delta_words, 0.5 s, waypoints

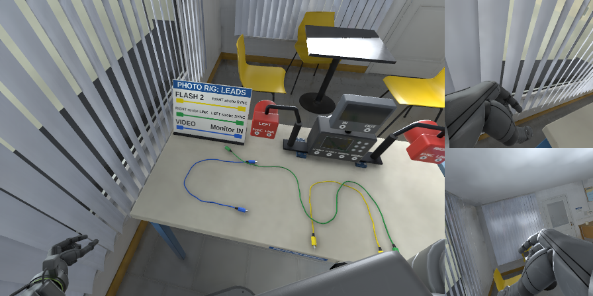R 340 19 303, -54 39 75, 66 -36 66, 45, tips 13 -2 104, 13 75 105, 5 37 62, -9 34 55, -18 33 50. L -352 556 149, 37 63 68, 93 -17 -34, 15, tips 12 -20 104, 12 -59 105, 6 -37 63, -8 -34 56, -18 -33 50. Base. Head -15 50. Camera 685, 0 77 64, 100 0 0

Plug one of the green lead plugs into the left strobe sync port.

R left 58 down 134 away 45 tipnear 12 ccw 4 tipleft 1 close 27t500518500i500484500m500500501r500500500l500500501 L right 0 tipaway 0 open 1t500500500i500500500m500500500r500500500l500500500 B500500500 E500499
